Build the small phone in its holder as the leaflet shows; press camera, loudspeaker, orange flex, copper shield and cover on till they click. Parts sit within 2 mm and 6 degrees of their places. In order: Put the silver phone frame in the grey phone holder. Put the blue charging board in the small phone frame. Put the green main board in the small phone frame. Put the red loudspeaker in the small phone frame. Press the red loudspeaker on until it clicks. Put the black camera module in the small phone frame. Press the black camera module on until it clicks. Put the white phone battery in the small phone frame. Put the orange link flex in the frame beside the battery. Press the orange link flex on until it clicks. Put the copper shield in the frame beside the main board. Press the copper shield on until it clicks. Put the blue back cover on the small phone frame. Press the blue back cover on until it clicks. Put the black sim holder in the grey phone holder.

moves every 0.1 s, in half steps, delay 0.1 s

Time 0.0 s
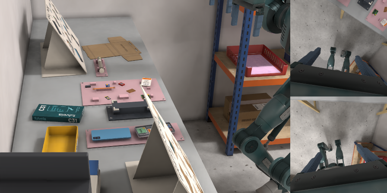C528 R582622678500600499458501591110e602583749 L589616594499600500457500591110e661576579

hold
B503501500
B509503500
B519507500
B529511501
B538514501
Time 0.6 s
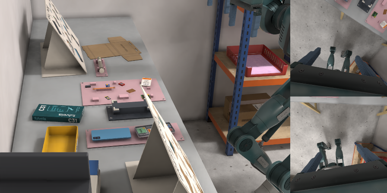C528 R577622673499600499458501591110e597583744 L584616588499600500457500590110e655576574

B545517501
B552519500
B557521500
B561523501
B565524501
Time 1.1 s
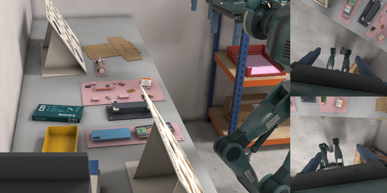C528 R556622651500600499458501591110e576583723 L563616567499600500457500590110e635576553

B566525501
B566525501
B564524501
B561522501
B557521501
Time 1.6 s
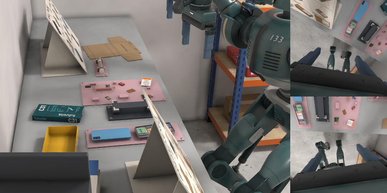C528 R530622624500600499458500591110e550583696 L537616540499600500457500590110e610576527

B552519501
B545517501
B537514500
B529511500
B520507500
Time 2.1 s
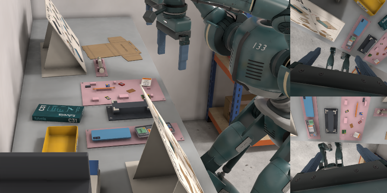C528 R513622607500600499457500590110e533583679 L521616523500600500457500590110e593576509

B510504501
hold
hold
hold
hold
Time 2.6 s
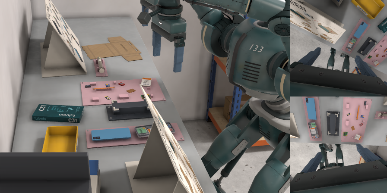C528 R512622605500600499457501590110e531583677 L519616521499600500457500590110e591576508

hold
hold
R501510493500500500460 L504500496
R500522482500502500460 L510500488
R503540465500504500463 L516500479
R504556451500504500500 L521500474
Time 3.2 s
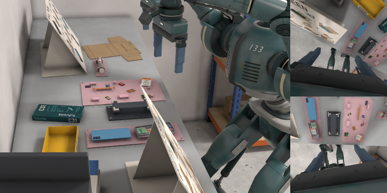C528 R512626601500600499459501591086e530583674 L521616519499600500457500590110e593576505

R504570436500504500500e479494448 L521500471
R502574428500506500500e479494437 L521498471
R503576425500508500500e478498428 L522500473
R504574427500506500500e476504425 L522500473
R503576425500506500500e477506422 L522500473
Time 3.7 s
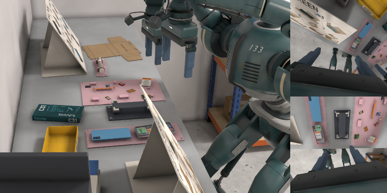C528 R513646583500600500463500593067e524582657 L527616511499600500457500590110e599576500

R504576424500506500500 L523498470
R504574424498506501500 L523500470e519512470
R503574425498506501500 L521500471e517514471
R502576428498508501500 L520500472
R504576431500506500500 L522500473
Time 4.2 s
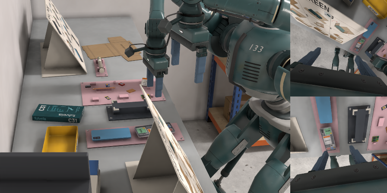C528 R514666563500600500469500595067e518588635 L533616504499600500457500590110e605579494

R503572443500504500500 L522500473
R501566457498504501500 L522500473
R499558476e497522463 L522498473
R501546488 L522498473
R501530497 L523500470
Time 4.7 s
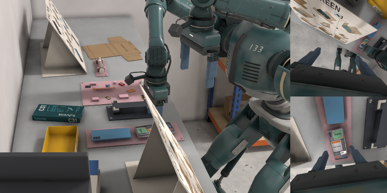C528 R515682553500600500472500596067e517595622 L539616497499600500457500590110e611580490

R500518500500500500500 L522500473
L522500473
R500502500 L521500474
L518500478
L513500485
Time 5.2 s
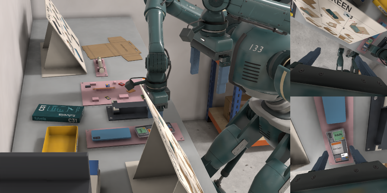C528 R515685553500600500472500596067e516597621 L544616490499600500457499590110e616583486

L507500492
hold
hold
hold
R501516502501502502500
R503530501
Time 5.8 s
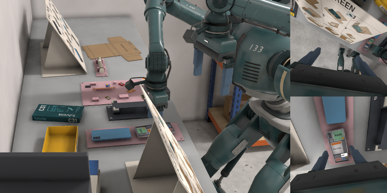C528 R515685553500600500472500596067e516597621 L545616489500600500457500590110e617583485

R503534501
R503528501
R501520502
R500512500
R500506500
